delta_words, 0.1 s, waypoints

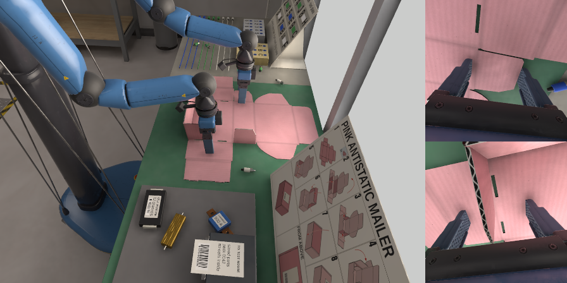R 2 715 697, 10 100 -1, 6 0 100, 94. L 127 717 957, -1 100 -5, 6 5 100, 77. Base. Camera 731, 1 72 69, 100 -1 0

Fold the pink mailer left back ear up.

R down 13 near 1 tipleft 1 L right 2 down 3 near 5 tipnear 1 close 1 B500500500
